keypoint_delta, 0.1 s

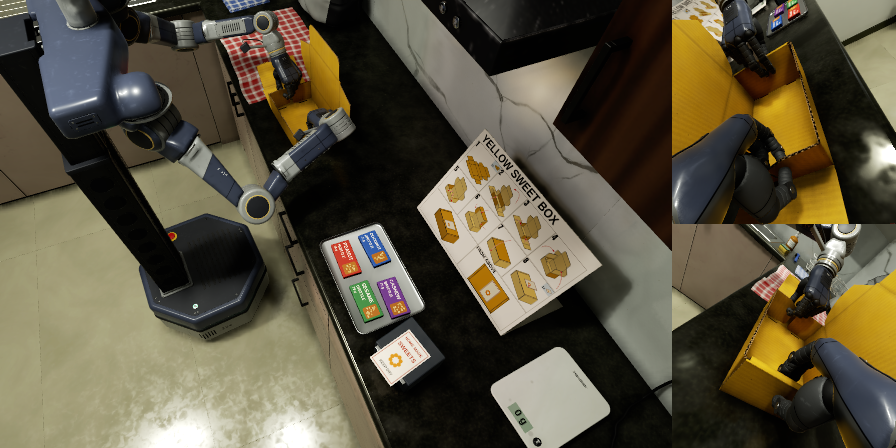R -61 1009 973, -7 98 17, -37 -18 91, 11, tips 14 36 122, 24 61 125, 6 62 124, -10 44 56, -22 42 50. L -171 1025 1170, -6 100 -7, -64 2 77, 0, tips 18 -36 106, 19 -50 107, 6 -45 63, -10 -43 55, -22 -41 51. Base. Camera 1067, 0 84 54, 100 0 0

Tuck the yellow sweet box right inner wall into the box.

R503501493489496524497497505t504527487i498485495m499487494r500500500l500500500 L501508502496500500496500500t507479486i503514491m500501500r500500500l500500501 B500500500
